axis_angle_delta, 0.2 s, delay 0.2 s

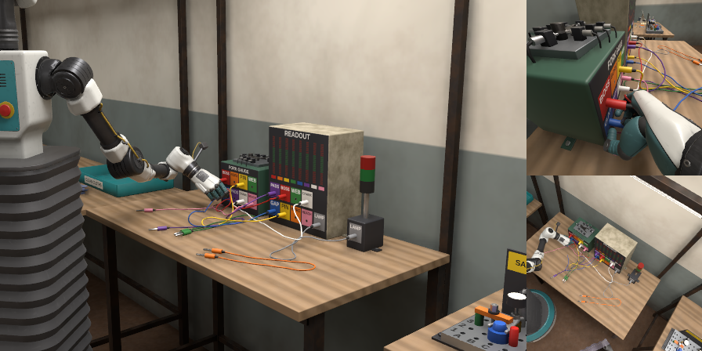R 474 -532 889, 42 -44 -80, -72 -69 0, 13, tips 17 28 106, 17 68 108, 7 43 74, -10 40 68, -21 39 59. Base. Camera -1657 -974 1435, 97 13 -21, 14 -99 0

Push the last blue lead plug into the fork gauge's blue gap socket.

position: -3.4 2.9 1.6; rotation: 0.41 0.73 0.55 0.2; gripper: 1.3; thumb: 0.0 0.0 0.0; index: 0.0 -0.1 0.0; middle: -0.1 0.2 0.4; ring: -0.1 0.0 -0.1; little: 0.0 0.1 0.0
base: 0.0 0.0 0.0
